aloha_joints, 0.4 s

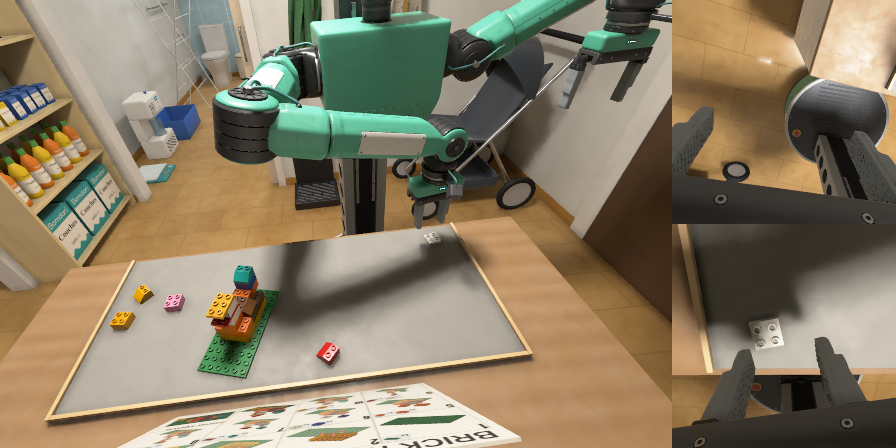R joints 95 13 -104 113 -91 76 94, 426 38 81, 0 0 -100, 10 -99 0, 50. L joints -7 116 25 125 -59 88 -138, 398 371 319, 0 0 -100, 0 -100 0, 110. Torso joints 610. Base. Camera 954 -251 567, -76 9 -65, 17 98 -7
[-0.115, 2.026, 0.441, 2.190, -1.029, 1.542, -2.401, 1.00, 1.663, 0.229, -1.820, 1.979, -1.581, 1.319, 1.637, 0.45, 0.610, 0.000, 0.000, 0.000]

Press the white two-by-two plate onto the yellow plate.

[-0.116, 2.026, 0.442, 2.191, -1.029, 1.541, -2.401, 1.00, 1.633, 0.171, -1.835, 1.946, -1.609, 1.308, 1.651, 0.45, 0.610, 0.000, 0.000, 0.000]
